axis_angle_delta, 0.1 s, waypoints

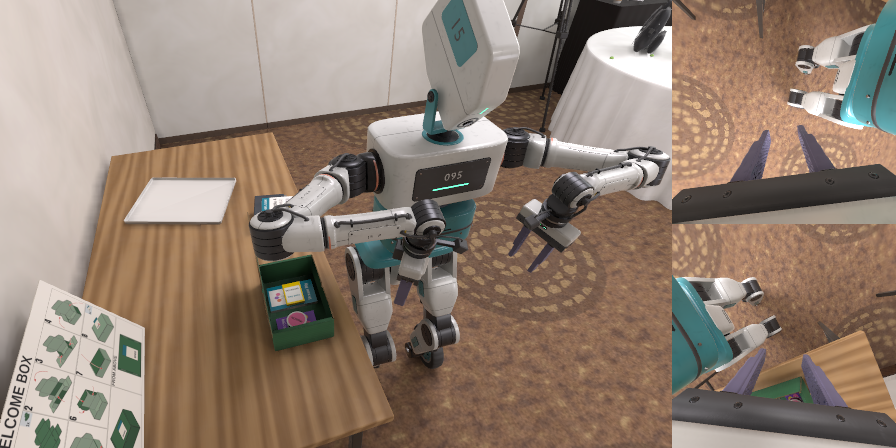R 283 -169 202, -17 0 -98, 81 -57 -14, 66. L 285 175 201, -17 0 -98, -93 -34 16, 50. Base. Camera 850 -511 953, -73 22 -65, 29 96 0

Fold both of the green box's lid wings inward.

right position: 0.0 0.0 0.0; rotation: -0.11 0.05 -0.99 0.5
left position: -0.1 0.1 0.0; rotation: 0.65 0.73 -0.20 0.1
base: 8.3 0.0 0.0
